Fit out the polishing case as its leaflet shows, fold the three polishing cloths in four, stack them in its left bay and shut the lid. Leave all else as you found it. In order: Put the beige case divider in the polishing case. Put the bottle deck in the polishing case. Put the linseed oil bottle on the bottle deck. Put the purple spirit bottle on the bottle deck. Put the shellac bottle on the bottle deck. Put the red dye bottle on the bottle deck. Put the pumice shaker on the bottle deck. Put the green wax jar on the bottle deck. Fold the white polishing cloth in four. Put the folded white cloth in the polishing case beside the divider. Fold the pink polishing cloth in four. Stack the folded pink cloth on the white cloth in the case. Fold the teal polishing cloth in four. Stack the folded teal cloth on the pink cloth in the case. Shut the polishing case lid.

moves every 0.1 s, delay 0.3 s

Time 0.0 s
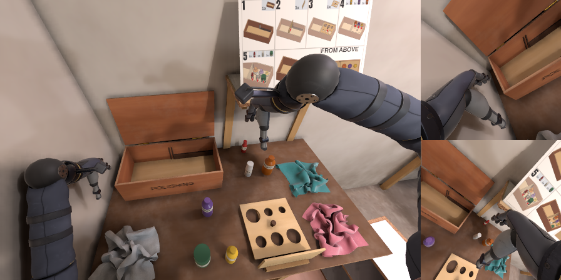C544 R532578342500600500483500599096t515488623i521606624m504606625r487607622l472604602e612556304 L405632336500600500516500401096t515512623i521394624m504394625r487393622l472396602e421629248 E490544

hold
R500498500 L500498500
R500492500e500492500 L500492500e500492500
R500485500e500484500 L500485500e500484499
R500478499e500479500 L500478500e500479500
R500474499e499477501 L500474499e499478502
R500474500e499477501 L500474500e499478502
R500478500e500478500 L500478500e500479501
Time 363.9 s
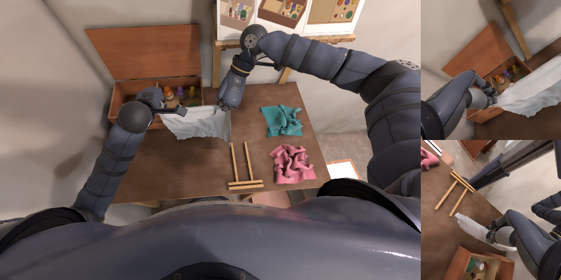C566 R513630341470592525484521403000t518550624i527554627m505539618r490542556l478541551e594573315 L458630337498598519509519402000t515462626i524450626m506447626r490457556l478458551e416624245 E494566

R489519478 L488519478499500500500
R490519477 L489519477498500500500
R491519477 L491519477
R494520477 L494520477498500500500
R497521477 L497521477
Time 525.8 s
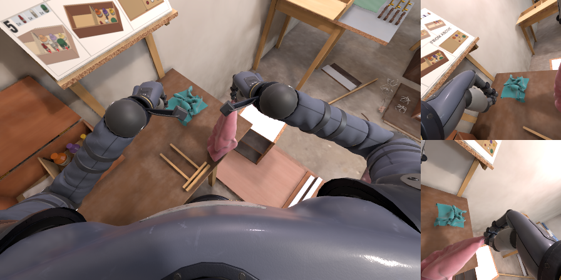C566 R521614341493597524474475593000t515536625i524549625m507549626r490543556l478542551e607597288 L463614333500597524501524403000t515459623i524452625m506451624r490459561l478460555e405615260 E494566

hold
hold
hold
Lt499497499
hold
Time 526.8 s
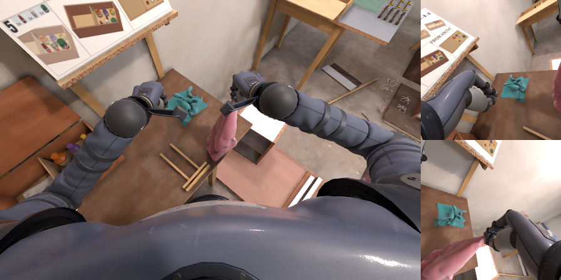C566 R521614341493597524474475593000t515536625i524549625m507549626r490543556l478542551e607597288 L463614333500597524501524403000t515459623i524452625m506451624r490459561l478460555e405615260 E494566

R499494500501493501500
R498491501502489502500
R498489501502486502500
R498488501502485501500 Li500498500
R498489501502484501500
R497489502502484502500
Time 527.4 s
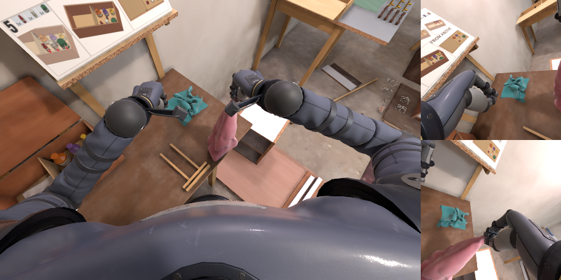C566 R520611341488596524463473589000t515536625i524549625m507549626r490543556l478542551e612592287 L463614333500597524501524403000t515459623i524452625m506451624r490459561l478460555e405615260 E494566

R498488502502485502500 Li501498500
R498489501502485502500
R498489501502485502500
R497489501502484502500
R497488502502484502500
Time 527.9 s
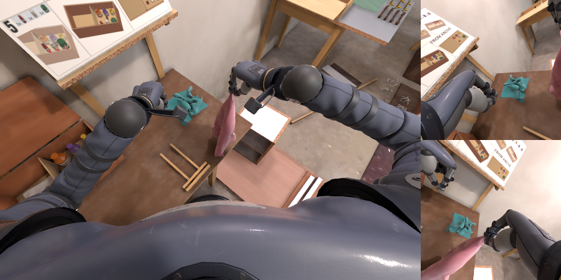C566 R519605342480595523440469574000t515537625i524549625m507549626r490543556l478542551e619583286 L463614333500597524501524403000t514459623i524452625m506451624r490459561l478460555e405615260 E494566

R497488502502485502500
R498489502501485503500
R497489502501485503500
R497488502501485503500
R497488501501485503500
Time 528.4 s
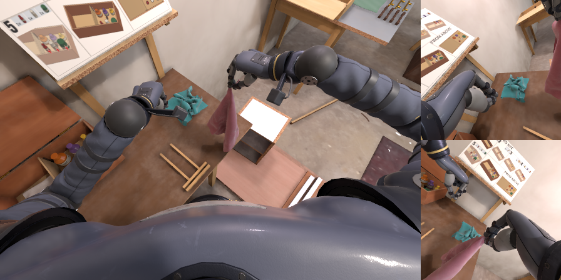C566 R517599342470593520423464553000t515537625i524549625m507549626r490543556l478542551e622575287 L463614333500597524501524403000t514459623i524452625m506451624r490459561l478460555e405615260 E494566

R497488502501485503500
R496489502501484503500
R496488502501484504500
R496488502501485504500 Lt500497499i501497500
R496489502501485503500
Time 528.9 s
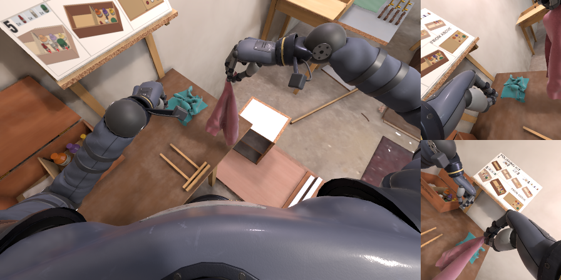C566 R515592343461591512414459529000t515537625i524549625m507549626r490543556l478542551e620574291 L463614333500597524501524403000t514459623i524452625m506451624r490459561l478460555e405615260 E494566

R497490501501486502500
R497491501501488502500
R498493501501491502500
R498496500500494501500e495499506
R499498500
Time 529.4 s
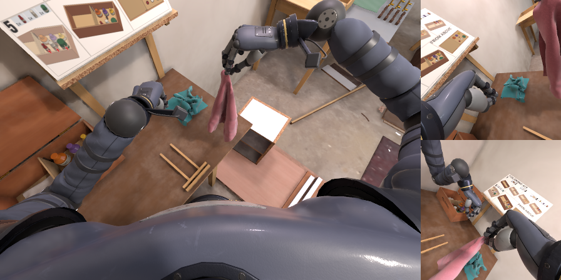C566 R513586344454589502411454504000t515537625i524549625m507549626r490543556l478542551e614577297 L463614333500597524501524403000t515459623i524452625m506451624r490459561l478460555e405615260 E494566

R500499500
hold
hold
hold
hold
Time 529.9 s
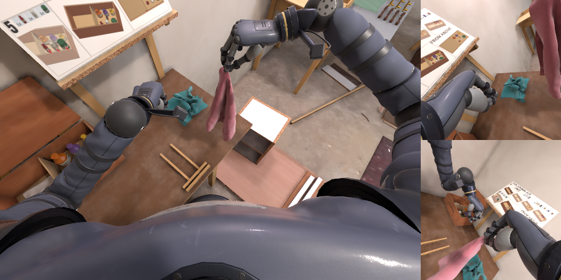C566 R512585344452588499412452497000t515537625i524549625m507549626r490543556l478542551e613577298 L463614333500597524501524403000t515459623i524452625m506451624r490459561l478460555e405615260 E494566

hold
hold
hold
hold
hold
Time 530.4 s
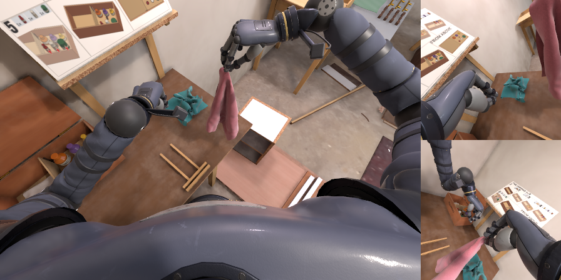C566 R512585344452588499412452498000t515537625i524549625m507549626r490543556l478542551e613577298 L463614333500597524501524403000t515459623i524452625m506451624r490459561l478460555e405615260 E494566

hold
hold
hold
B500500506
B500500517
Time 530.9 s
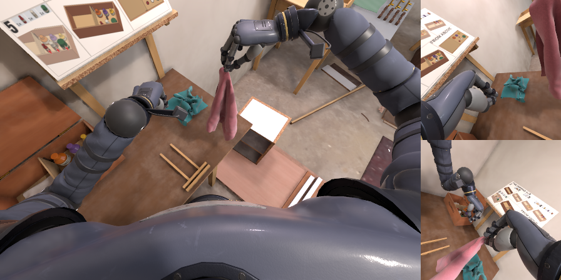C566 R512585344452588499412452498000t515537625i524549625m507549626r490543556l478542551e613577298 L463614333500597524501524403000t515459623i524452625m506451624r490459561l478460555e405615260 E494566

B500500531
L498500500 B500500542
R497500500500499500500 L497500500 B500500552
B500500561
L499500499 B500500568
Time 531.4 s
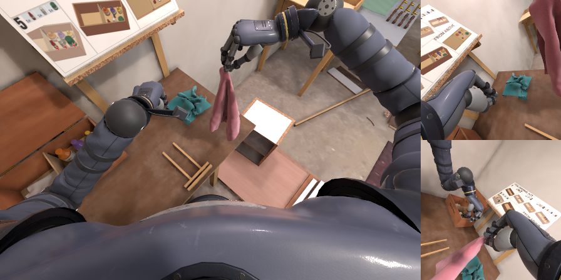C566 R512585344452588499412452498000t515537625i524549625m507549626r490543556l478542551e611577300 L463614333500597524501524403000t515459623i524452625m506451624r490459561l478460555e404615258 E494566

R499499499 B500500573
B500500576
B500500579
B500500579
B500500577
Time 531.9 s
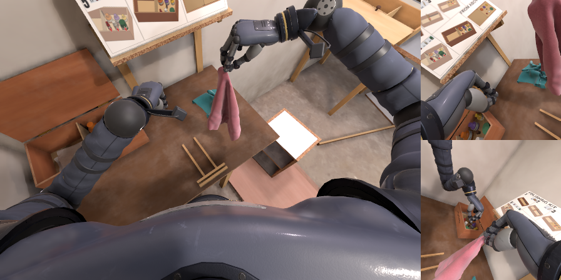C566 R512585344452588498412452497000t515537625i524549625m507549626r490543556l478542551e610577302 L462614332500597524501524403000t515459623i524452625m506451624r490459561l478460555e403615257 E494566

B500500573
B500500568
B500500560
B500500551
R501500500 B500500541
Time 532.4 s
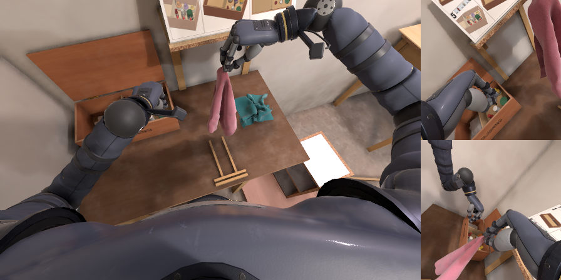C566 R512585344452588498412452497000t515537625i524549625m507549626r490543556l478542551e611577301 L462614332500597524501524403000t515459623i524452625m506451624r490459561l478460555e404615257 E494566

B500500531
R502500500 Li500498500 B500500519
L502500500
hold
hold
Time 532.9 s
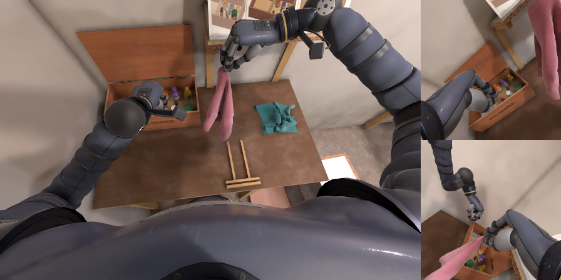C566 R512585344452588498412452497000t515537625i524549625m507549626r490543556l478542551e613577299 L462614332500597524501524403000t515459623i524452625m506451624r490459561l478460555e405615259 E494566

Li501498500
hold
hold
hold
hold
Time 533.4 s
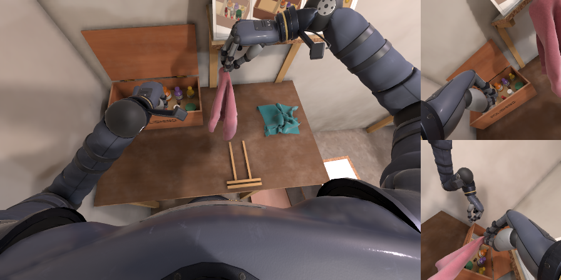C566 R512585344452588498412452497000t515537625i524549625m507549626r490543556l478542551e613577299 L463614332500597524501524403000t515459623i524452625m506451624r490459561l478460555e405615260 E494566

hold
hold
hold
hold
hold
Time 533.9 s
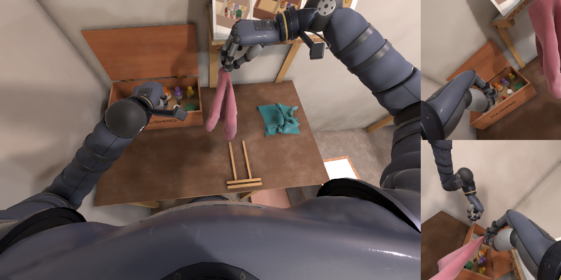C566 R512585344452588498412452497000t515537625i524549625m507549626r490543556l478542551e613577299 L463614332500597524501524403000t515459623i524452625m506451624r490459561l478460555e405615260 E494566

hold
Li501497500
hold
hold
hold
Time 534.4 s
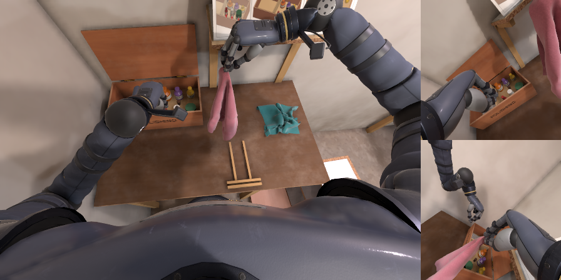C566 R512585344452588498412452497000t515537625i524549625m507549626r490543556l478542551e613577299 L463614332500597524501524403000t515459623i524452625m506451624r490459561l478460555e405615260 E494566

hold
hold
hold
hold
hold
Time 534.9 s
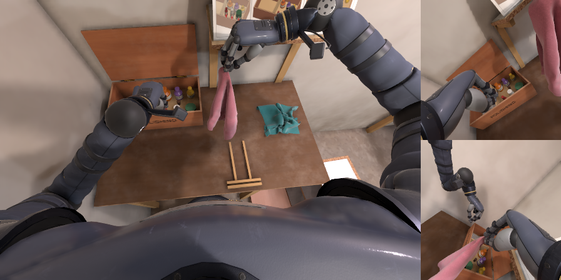C566 R512585344452588498412452497000t515537625i524549625m507549626r490543556l478542551e613577299 L463614332500597524501524403000t515459623i524452625m506451624r490459561l478460555e405615260 E494566

hold
hold
hold
hold
hold
